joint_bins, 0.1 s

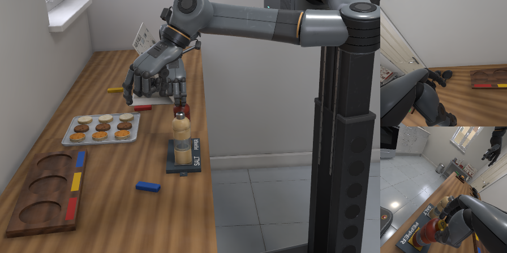R joints 59 72 -90 127 72 -27 -10, 430 -97 1031, 0 0 -100, 21 98 0, 29, tips 17 24 124, 26 69 125, 6 69 125, -13 40 66. L joints 25 77 -25 117 51 -69 72, 600 337 1221, 7 -19 -98, -91 -42 1, 46, tips 17 -4 124, 27 -88 125, 6 -44 75, -13 -40 66. Torso joints 869. Base. Camera 751 1391 1610, -21 -89 -41, -97 25 -6

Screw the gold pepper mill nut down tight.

128 129 128 129 129 128 127 57 128 133 128 127 123 128 128 124 128 128 128 128 128 128 128 128 128 128 128 121 128 128 128 128 128 128 128 128 128 128 128 128 128 128 128 128
